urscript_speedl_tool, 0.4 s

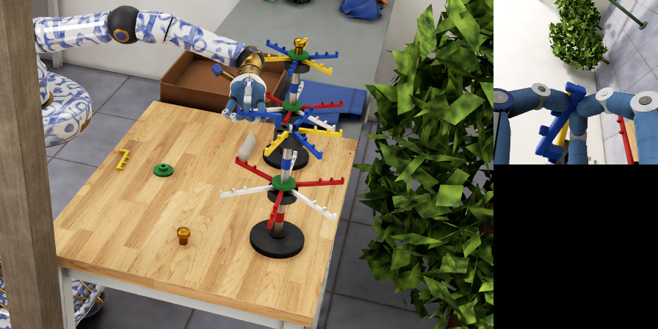R 54 773 1380, -4 9 -100, -1 100 9, 5, tips 0 -15 132, 7 6 130, -5 6 131. Base. Camera 1132, 4 55 84, 100 -7 0

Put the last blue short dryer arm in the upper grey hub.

speedl(in_tool([-0.014, 0.014, 0.011, -0.11, -0.09, 0.01]), a=5)
rq_move(255)
set_thumb([0.000, 0.000, 0.000])
set_index([0.000, 0.000, 0.000])
set_middle([0.000, 0.000, 0.000])
set_base([0.000, 0.000, 0.000])
